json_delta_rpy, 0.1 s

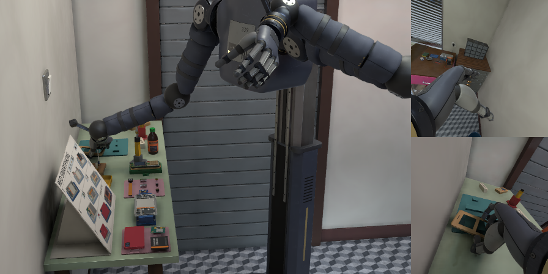R 351 -655 15, 13 -40 -91, -66 -72 22, 27, tips 16 18 107, 16 76 108, 6 44 67, -10 41 60, -21 40 54. L 445 410 585, 81 -19 -56, -25 -97 -2, 96, tips 15 12 123, 21 -106 124, 4 -106 125, -13 -107 122, -28 -104 102. Base. Camera 1118 1365 872, -51 -79 -35, -84 54 0

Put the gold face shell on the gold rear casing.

{"right": {"position": {"x": 0.1, "y": 0.0, "z": 4.0}, "grip": 0.13}}
